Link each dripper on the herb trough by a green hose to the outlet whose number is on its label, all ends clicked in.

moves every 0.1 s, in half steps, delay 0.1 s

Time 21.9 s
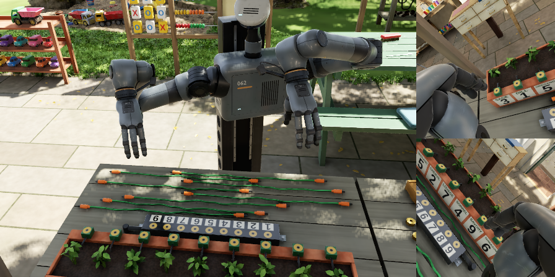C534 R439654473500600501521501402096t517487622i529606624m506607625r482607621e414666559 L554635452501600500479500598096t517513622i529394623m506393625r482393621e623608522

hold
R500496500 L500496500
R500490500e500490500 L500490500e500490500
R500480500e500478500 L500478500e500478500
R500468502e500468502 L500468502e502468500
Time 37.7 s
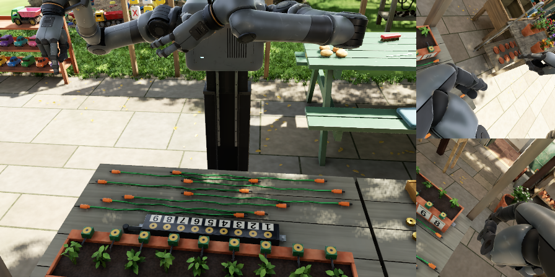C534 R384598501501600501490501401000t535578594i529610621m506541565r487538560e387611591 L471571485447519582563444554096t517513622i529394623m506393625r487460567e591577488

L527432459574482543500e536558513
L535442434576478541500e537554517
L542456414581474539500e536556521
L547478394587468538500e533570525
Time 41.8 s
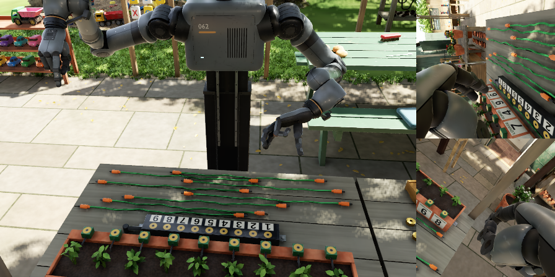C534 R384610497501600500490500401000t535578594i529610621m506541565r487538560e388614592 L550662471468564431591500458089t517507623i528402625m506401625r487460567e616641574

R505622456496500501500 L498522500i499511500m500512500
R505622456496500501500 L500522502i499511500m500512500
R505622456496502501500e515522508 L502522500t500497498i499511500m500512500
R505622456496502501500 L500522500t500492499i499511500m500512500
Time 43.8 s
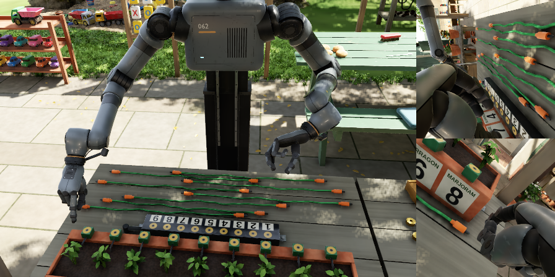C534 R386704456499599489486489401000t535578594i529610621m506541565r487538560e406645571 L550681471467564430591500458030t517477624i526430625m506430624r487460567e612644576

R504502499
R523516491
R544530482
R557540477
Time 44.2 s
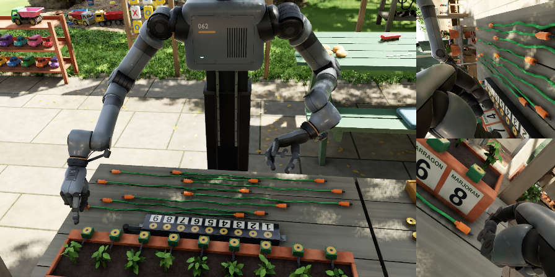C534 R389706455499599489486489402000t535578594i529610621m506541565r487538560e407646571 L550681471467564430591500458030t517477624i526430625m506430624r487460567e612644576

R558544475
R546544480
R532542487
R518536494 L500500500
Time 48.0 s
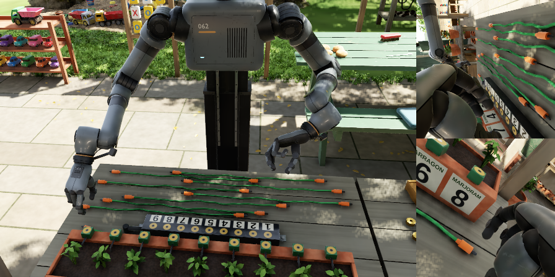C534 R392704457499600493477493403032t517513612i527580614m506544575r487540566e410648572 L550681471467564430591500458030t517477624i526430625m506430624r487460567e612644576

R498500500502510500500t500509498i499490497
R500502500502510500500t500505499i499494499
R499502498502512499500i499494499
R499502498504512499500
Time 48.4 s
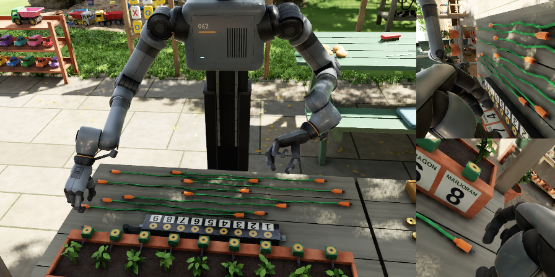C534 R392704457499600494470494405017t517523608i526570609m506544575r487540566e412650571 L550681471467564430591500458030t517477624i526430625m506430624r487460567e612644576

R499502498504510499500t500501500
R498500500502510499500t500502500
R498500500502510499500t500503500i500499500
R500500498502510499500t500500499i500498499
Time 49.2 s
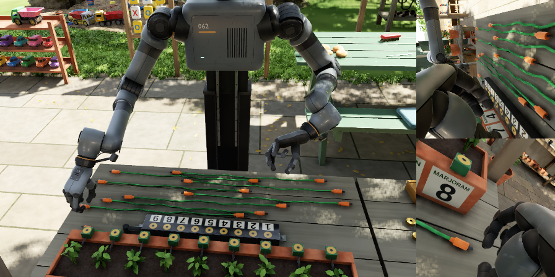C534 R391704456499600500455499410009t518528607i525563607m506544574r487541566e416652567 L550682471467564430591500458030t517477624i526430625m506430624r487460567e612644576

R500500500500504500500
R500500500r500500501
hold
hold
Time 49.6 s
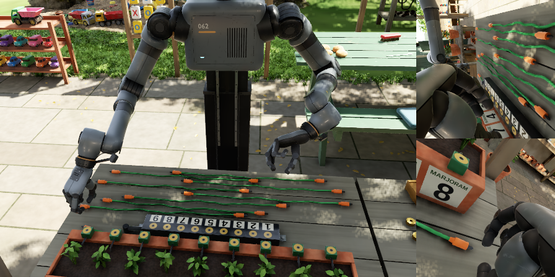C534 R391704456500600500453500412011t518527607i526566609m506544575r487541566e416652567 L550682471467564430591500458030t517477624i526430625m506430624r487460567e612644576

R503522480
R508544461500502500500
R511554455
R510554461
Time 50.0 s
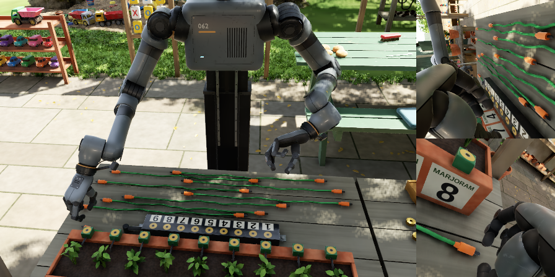C534 R392710451500600500453500412011t518527607i526566609m506544575r487540566e418653562 L550681471467564430591500458030t517477624i526430625m506430624r487460567e612644576

R506550475500500500500
R505542489
R501528496
R500518498
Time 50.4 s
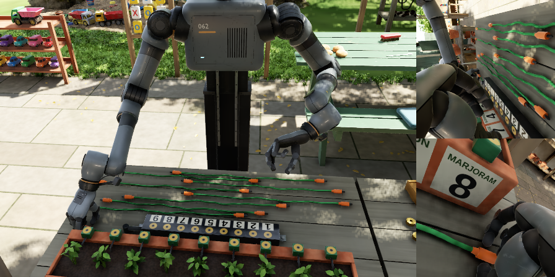C534 R393720446500600500453500412011t518527607i526566609m506544575r487540566e422653554 L550682471467564430591500458030t517477624i526430625m506430624r487460567e612644576

hold
hold
Rt500502501i500498501
Rt500504501i500496501
Ri500495500
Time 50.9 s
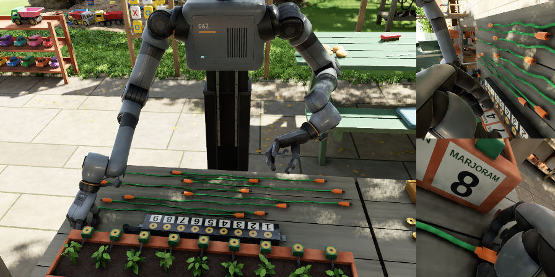C534 R393721446500600500453500412011t517527607i526566609m506544575r487540566e422653553 L550682471467564430591500458030t517477624i526430625m506430624r487460567e612644576

Rt500503500i500495500
Rt500502500i500495500
Ri500495500
Rt500502500i500495500
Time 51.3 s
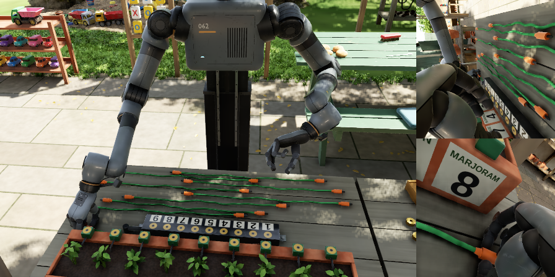C534 R393721446500600500453500412004t518531607i525560609m506544575r487540566e422653553 L550682471467564430591500458030t517477624i526430625m506430624r487460567e612644576

Rt500500499i500498499
Rt501506497i500494496m500500497r500500498
Rt502512495i499489493r500500497
Rt502513494i499489493m500500497
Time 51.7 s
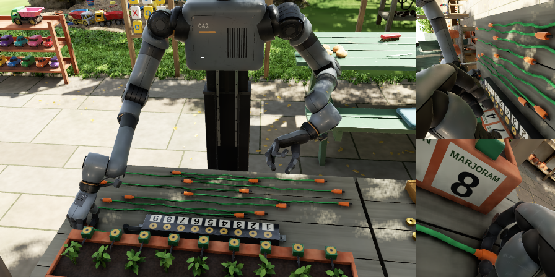C534 R393721446500600500453500412002t517531607i525557608m506544574r487540566e422653553 L550682471467564430591500458030t517477624i526430625m506430624r487460567e612644576

Rt502514495i499487494m500500497r500500497
Rm500500497r500500497
Rm500500497
Ri499487493m500500497r500500497
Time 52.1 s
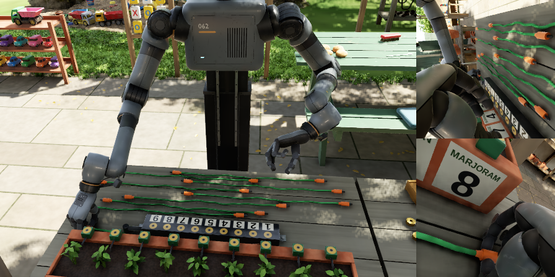C534 R393721446500600500453500412000t516533606i525556608m506544570r487541562e422653553 L550682471467564430591500458030t517477624i526430625m506430624r487460567e612644576

hold
Rm500500497r500501497
R499502504
R501486504t505513494m500500497r500501498
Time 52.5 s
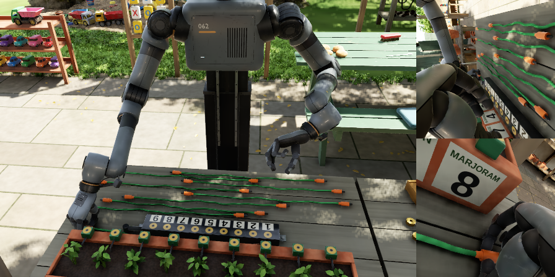C534 R393721446500600500453500412000t515534606i525556608m506544567r487541559e422653553 L550682471467564430591500458030t517477624i526430625m506430624r487460567e612644576

R503464503
R511440497498500500500
R524426494494500499500
R543414494490498498500
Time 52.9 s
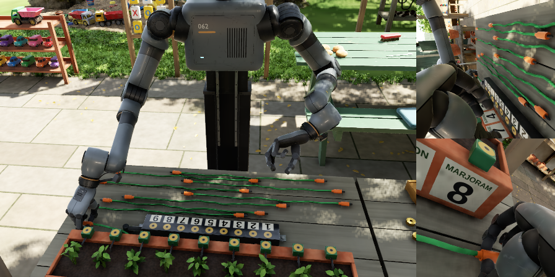C534 R394715446500600499452499412000t516533606i525556609m506544564r487542557e421653555 L550682471467564431591500458030t517477624i526430625m506430624r487460567e612644576

R556404491489498495500
R564398489487498495500
R567396488487498495500e504504507
R567396488487498495500e504502499
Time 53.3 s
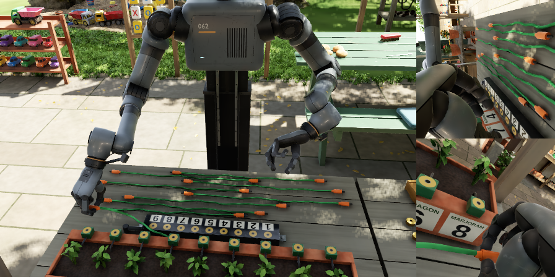C534 R405695444503600491453493412000t516533606i525556609m506544564r487542557e422655559 L550682471467564430591500458030t517477624i526430625m506430624r487460567e612644576

R567396488485498494500e508504492
R569396488484498496500e512504484
R569396488486498497500
R569396486487498495500
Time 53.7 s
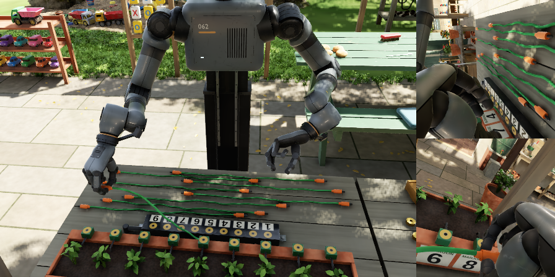C534 R420672441506598480454485413000t516533606i525556609m506544564r487542557e424655558 L550682471467564430591500458030t517477624i526430625m506430624r487460567e612644576

R569398486485498494500
R569396488485498494500
R567396488485498494500
R569396488485498494500
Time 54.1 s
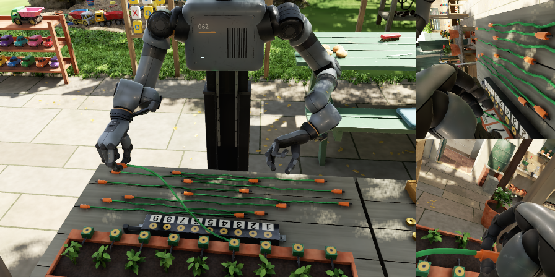C534 R435650438510595469454477414000t516533606i525556609m506544564r487542557e428655550 L550682471467564430591500458030t517477624i526430625m506430624r487460567e612644576

R567398488487498495500
R569396488487498495500e520478437
R567396486484498496500e520472435
R569396488485498494500e525470434
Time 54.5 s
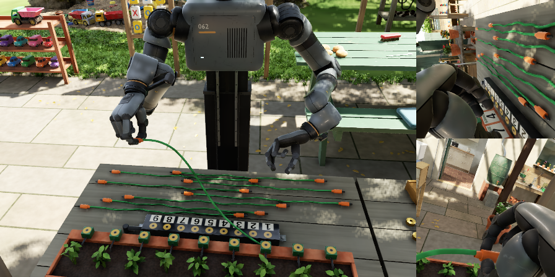C534 R449627435514591460454470416000t516533606i525556609m506544564r487542557e433652538 L550682471467564430591500458030t517477624i526430625m506430624r487460567e612644576

R569396488485498494500
R569398488485498494500
R566402492485496494500
R559414504489490495500t505513494i499487491m500501500r500501499 L498500501
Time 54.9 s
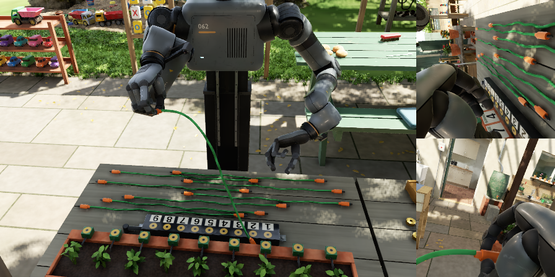C534 R464605432517585450454462420000t516533606i525556609m506544564r487542557e439644523 L550682471467564430591500458030t517477624i526430625m506430624r487460567e612644576

R549432520490480498500 L493500502
R533454543492468498500 L486502507
R520476561497460497500e488512514 L479504509
R511490563499460498500e474514520 L473508510
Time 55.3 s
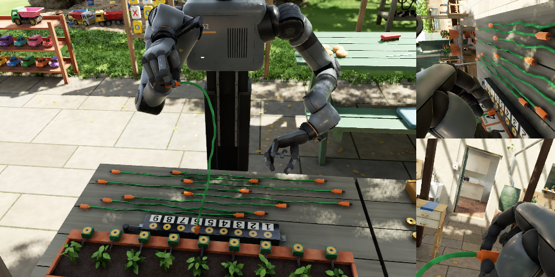C534 R476590436527581447465457417000t516533606i525555608m506545564r486543556e443640517 L549682471467564431591501458030t517477624i526430625m506430624r487460567e612644576

R507498555502462500500e479512519 L469510511
R505502538504472501500 L469508511
R503506523504482501500 L469508511
R502512509506490501500 L469510511
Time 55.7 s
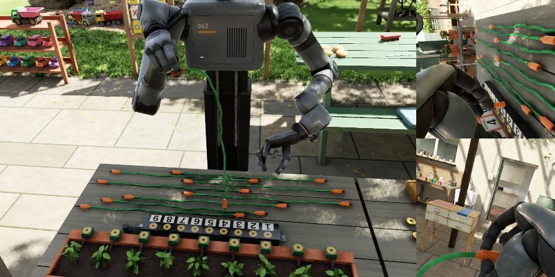C534 R478589448540581456487458410000t516533606i525555608m506545564r486543556e440642521 L542684474467564430591500458030t517477624i526430625m506430624r487460567e610645577

R501520502508496502500 L469510511
R500532500508498502500 L469508511
R498540500506498501500 L466508512
R498542500506498501500 L466508512e483514504
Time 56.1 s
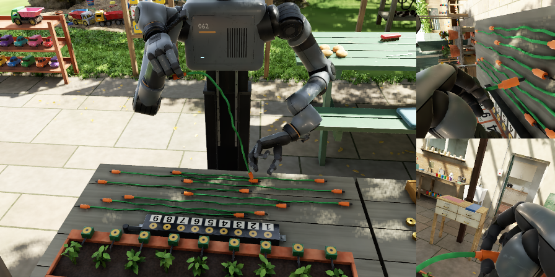C534 R478593449540583462492462408000t516533606i525555608m506545564r486543556e439644522 L536686476467564430591500458030t517477624i526430625m506430624r487460567e607647578

R500542500506500501500 L469510511e481514503
R500540500506500501500 L473508510e483510504
R500536500504498501500 L475508510
R500528500504498501500 L482506508
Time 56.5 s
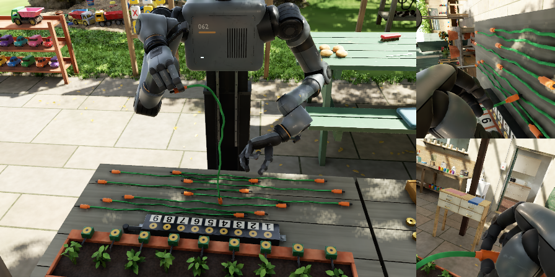C534 R478602449540585466494465406000t516533606i525555608m506545564r486543556e439648528 L529687478467564430591500458030t517477624i526430625m506430624r487460567e604650578

R500516500 L488504505
R500508500t506513494 L493502502
hold
hold
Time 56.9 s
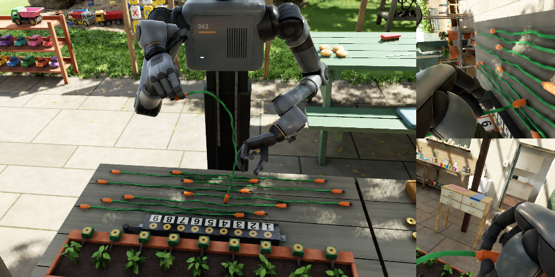C534 R478606449540586468495467406000t516533606i525556608m506545564r486543556e438650530 L526688479467564430591500458030t517477624i526430625m506430624r487460567e602650579

hold
hold
hold
hold
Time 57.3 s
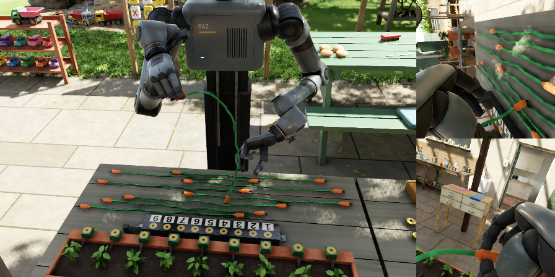C534 R478606449540586468495467406001t517533607i525556608m506545564r486543556e438650530 L526688479467564430591501458030t517477624i526430625m506430624r487460567e602650579

hold
hold
hold
hold
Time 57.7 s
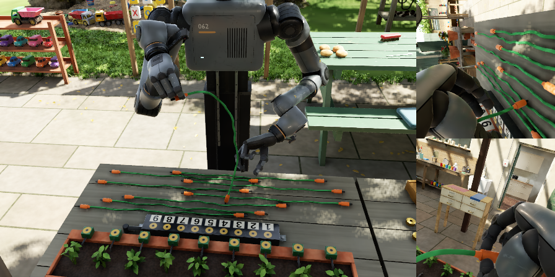C534 R478606449540586468495467406001t517533607i525556608m506545564r486543556e438650530 L526688479467564430591501458030t517477624i526430625m506430624r487460567e602650579

hold
hold
hold
L484520504502500507500
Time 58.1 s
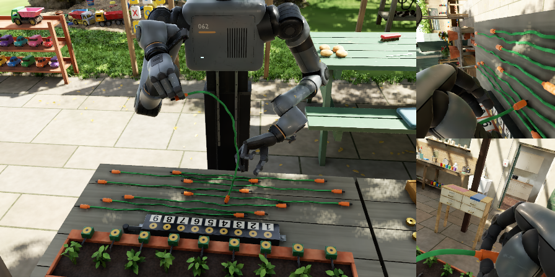C534 R478606449540586468495467406001t517533607i525556608m506545564r486543556e438650530 L526688479467564430591501458030t517477624i526430625m506430624r487460567e602650579

L468540506506502516500
L458552504507500520500
L457554500509500523500e471518485
L461552490509500521500e469522476
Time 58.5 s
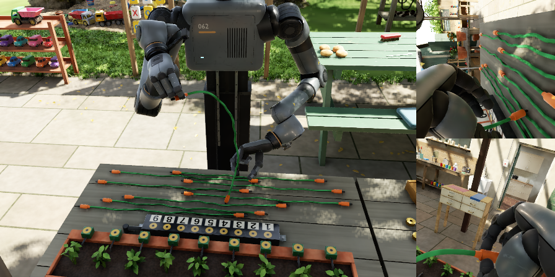C534 R478606449540586468495467406001t517533607i525556608m506545564r486543556e438650530 L520696480461563433590510458030t517477624i526430625m506430624r487460567e600652577

L464546481508500518500
L471538476504502516500
L478528474503502511500
L484516480
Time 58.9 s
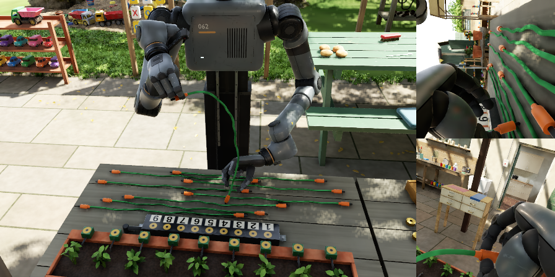C534 R478606449540586468494467406001t517533607i525556608m506545564r486543556e438650530 L512706477452560436587525458030t517477624i526430625m506430624r487460567e593657571

L491508487
L497504495
hold
L500500500
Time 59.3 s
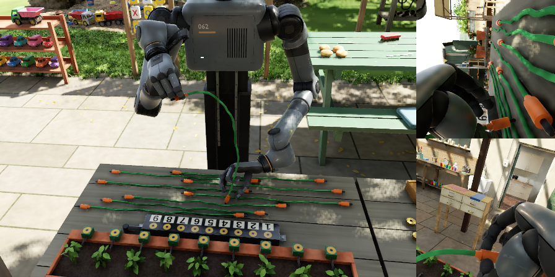C534 R478606449540586468494467406001t517533607i525556608m506545564r486543556e438650530 L510708474451560437587527458030t517477624i526430625m506430624r487460567e591658567

hold
hold
L498506493
L493510486500500502500t500497500i500503500m500502500
L493510488t500495500i500505500m500504500
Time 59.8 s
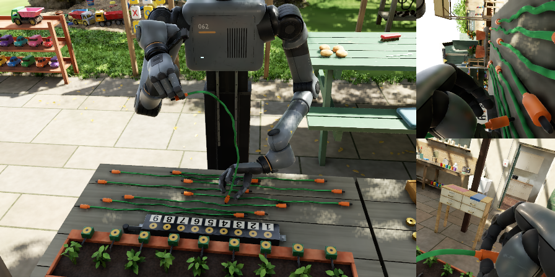C534 R478606449540586468495467406001t517533607i525556608m506545564r486543556e438650530 L509709473451560437587527458030t517477624i526430625m506430624r487460567e591658567

L496506491m500504500
Lt500496500i500505500m500505500
Lt500496500i500505500m500505500
Lt500496500i500505500m500505500
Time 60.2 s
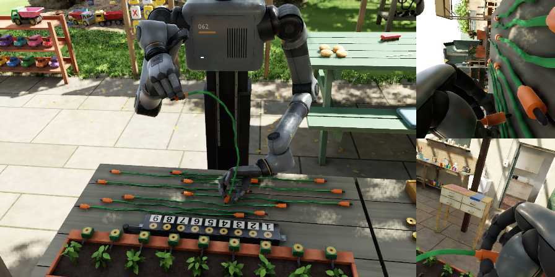C534 R478606449540586468495467406001t517533607i525556608m506545564r486543556e438650530 L508710471450559437586528458019t517471624i525436625m506435624r487460567e590659564

Lt500496500i500505500m500505500
Lt500496500i500505500m500505500
Lt500496500i499506500m500505500
Lt500501500i500500499m500505500
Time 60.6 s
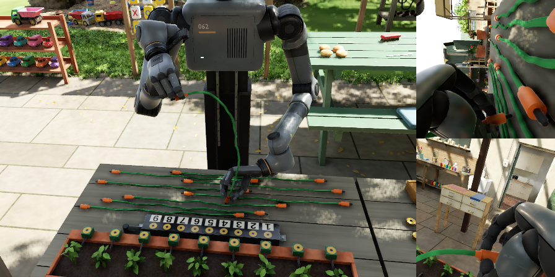C534 R478606449540586468495467406001t517533607i525556608m506545564r486543556e438650530 L508710471450559437586528458010t517467624i525441625m506442624r487460567e590659564

Li500500499m500505500
Lm500505500
Lt501488497i499506499m500502498r500500498
Lt501481495i499510498m500504497r500500497
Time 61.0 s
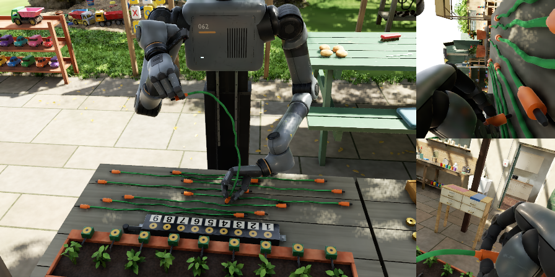C534 R478606449540586468495467406001t517533607i525556608m506545564r486543556e438650530 L508710471450559437586528458009t517469624i525441624m506446625r487460567e590659564

Lt501485496i499508498r500500497
Lt502485495i499509497m500506497r500500497
Lt502482494i499510496m500508496r500500497
Lt502481493i499511496m500509495r500500497
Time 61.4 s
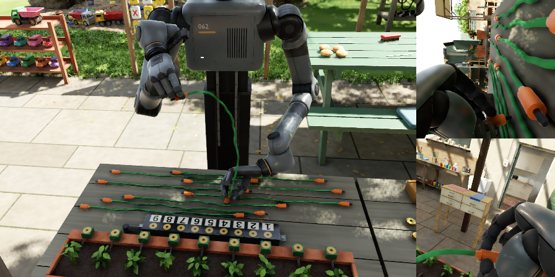C534 R478606449540586468495467406001t517533607i525556608m506545564r486543556e438650530 L508710471450559437586528458005t516465623i524443625m506444625r487460563e590659564

Lt502480493r500500497
Lt503480493i499511496r500500497
L500500500m500509496
R498504501 L500498500t503479492m500510495r500499497
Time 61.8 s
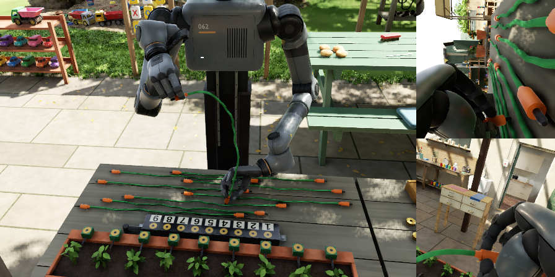C534 R478606449540586468495467406001t517533607i525556608m506545564r486543556e438650530 L508710471450559437586528458004t516465623i524444625m506444624r487460559e590659564

R485536509503500497500 L498484500498496493500i499512495
R471572518506500493500 L498466500493494486500t503478492
R459598523506500491500 L495446495488494483500m500511495r500499499
R454608528506500491500 L495430486486492480500t503478492r500498499e495500513
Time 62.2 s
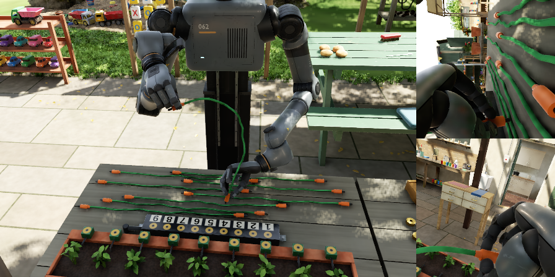C534 R474616451542585470494470405001t517533607i525556608m506545564r486543556e438654538 L508706471456560434589521460003t516465623i524446624m506444625r487459557e591658566

R452614527508500492500 L494416476487490478500t503477491i499511496m500512494e482506508
R454614526509500490500 L492406465489490479500t503476490e473510493
R455614524509502490500 L492398459488492481500t504475489i499512495m500513493e467512475
R457616524510502492500 L492396457487492478500t504474489i499512495m500514493e465512465
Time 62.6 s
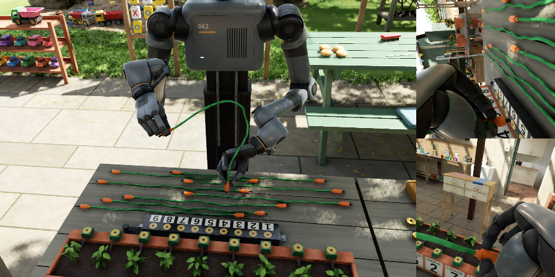C534 R465641457549584475491476403001t517533607i525556608m506545564r486543556e438661562 L507687465469560426593503464002t516464623i524446624m506444625r486457556e588659567

R465616524510500492500 L490396456487490478500e464510452
R477616525508500492500 L490394458487490478500e463508439
R496618524508500492500 L489394462486492480500e466504430
R511618521508500492500e495492552 L491394463486492480500e466498420
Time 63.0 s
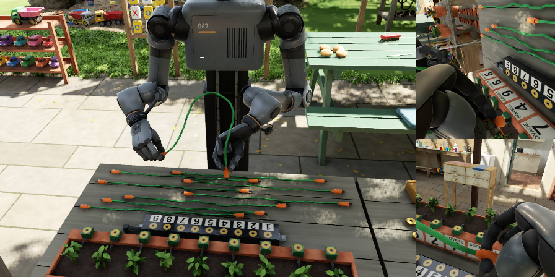C534 R458666463554582480489483402001t517533607i525556608m506545564r486543556e440661579 L506664456483556419594485471002t516464623i524447624m506444625r486457556e581661556

R522618520509502490500e489490543 L491392463489492479500e465490409
R526620521509502490500 L488394464489492479500e469480402
R526616519508500492500 L487402468488492481500e491468393
R524612518508500492500 L491412471488492483500e498462401
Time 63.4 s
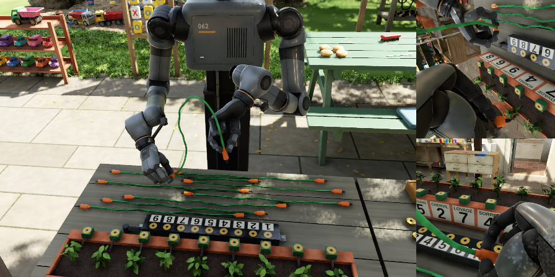C534 R463691468560579485488490401001t517533607i525556608m506545564r486543556e440660588 L504641448496550413592469478002t516464623i524447624m506444625r486457556e574659538

R521598514508500492500 L496434476491494487500
R514584510508502492500 L496456484496498493500
R505564505506502491500 L497478495
R501548502506500491500t504511496i499489493 L498492500498500500500
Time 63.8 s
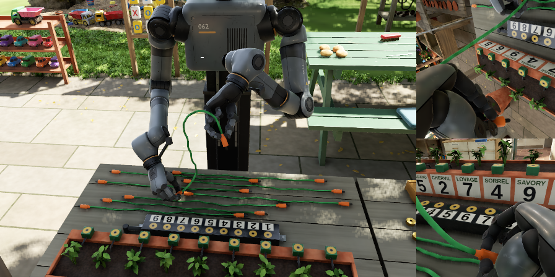C534 R467711470565576489487497401001t517533607i525556608m506545564r486543556e442661588 L503629443503545411590460483002t516464623i524447624m506444625r486457556e572653521

R500532500t502504499i500495498
R500518500502500499500t500499500i500501500
R500508500
R498502500t500499499i500502499
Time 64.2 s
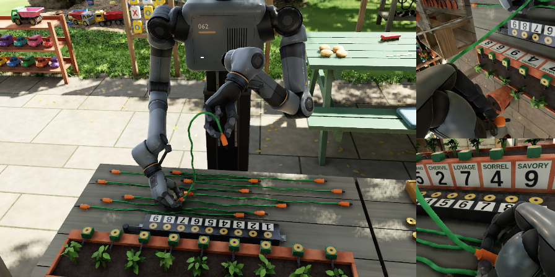C534 R467717471567573491487500401003t518531608i525557609m506545564r486543556e441661585 L503628443503545411590460483002t516464623i524447624m506444625r486457556e572652521

R491494502t500498499
R481486503t500495500i501506500m500500501r500500501
R464474505t499489500i501514500m500499505r500499505
R451460508t500490501m500498507r500499506
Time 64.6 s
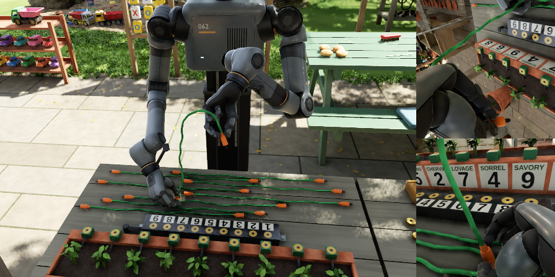C534 R465715471567574491487500401009t517527607i525561608m506545564r486543557e440661586 L503628443503545411590460483002t516464623i524447624m506444625r486457556e572652521

R444448517t500496500i501507500m500499507r500499505
R444440527m500500506r500499505
R452430544500500498500t500502500i500500501r500499504
R463422559r500499504
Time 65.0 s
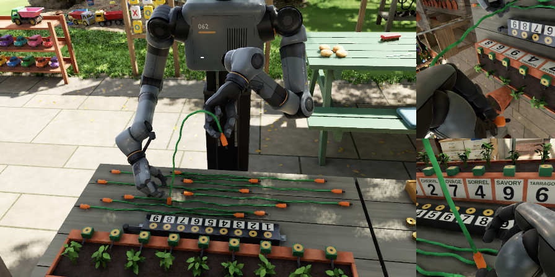C534 R453704475567574491487500401020t517521607i526571608m506543573r487541564e433658591 L503628443503545411590460483002t516464623i524447624m506444625r486457556e572652521

R473422568m500500501e490470567
R481428567
R487446552
R492464533
